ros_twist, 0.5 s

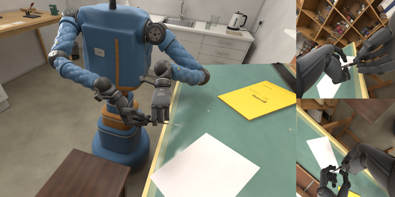R 477 337 1017, 5 99 10, 16 9 -98, 0, tips 16 41 123, 24 50 123, 6 55 125, -13 48 121. L 482 389 1024, 32 22 -92, -93 -12 -35, 6, tips 17 -30 107, 25 -62 109, 6 -44 75, -13 -40 66. Camera 903 440 1464, -77 -18 -61, -29 95 8

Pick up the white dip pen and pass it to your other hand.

right_twist: {linear: {x: 0.000, y: 0.000, z: 0.000}, angular: {x: 0.00, y: 0.00, z: 0.00}}
right_gripper: {position: 0.001}
right_thumb: {thumb_x: 0.000, thumb_y: 0.000, thumb_z: 0.000}
right_index: {index_x: 0.000, index_y: 0.000, index_z: 0.000}
right_middle: {middle_x: 0.000, middle_y: 0.000, middle_z: 0.000}
right_ring: {ring_x: 0.000, ring_y: 0.000, ring_z: 0.000}
left_twist: {linear: {x: 0.002, y: 0.000, z: -0.003}, angular: {x: 0.00, y: 0.00, z: 0.00}}
left_gripper: {position: 0.000}
left_thumb: {thumb_x: 0.000, thumb_y: -0.007, thumb_z: 0.000}
left_index: {index_x: -0.001, index_y: 0.014, index_z: 0.000}
left_middle: {middle_x: 0.000, middle_y: 0.000, middle_z: 0.000}
left_ring: {ring_x: 0.000, ring_y: 0.000, ring_z: 0.000}
